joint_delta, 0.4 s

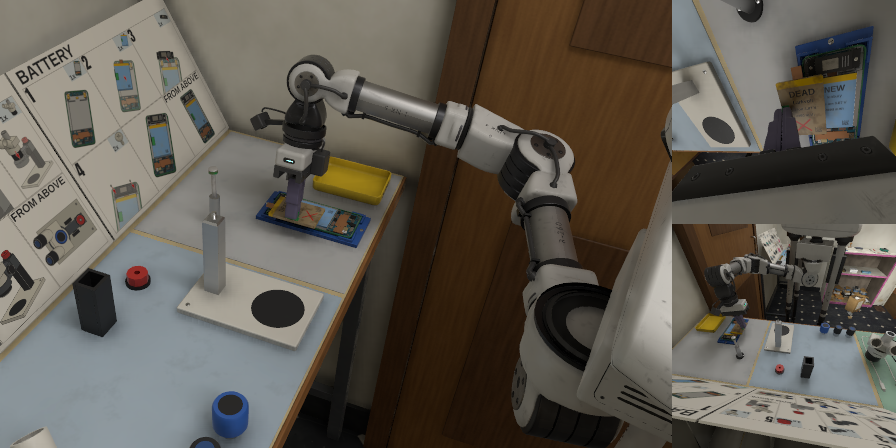R joints 70 101 -83 86 -67 97 7, 730 -202 920, -5 21 -98, 20 -96 -21, 0. Torso joints 529. Base. Camera 281 562 1577, 34 -72 -61, -86 -50 10

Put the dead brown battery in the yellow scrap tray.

R513522512378501566373500 B500500500
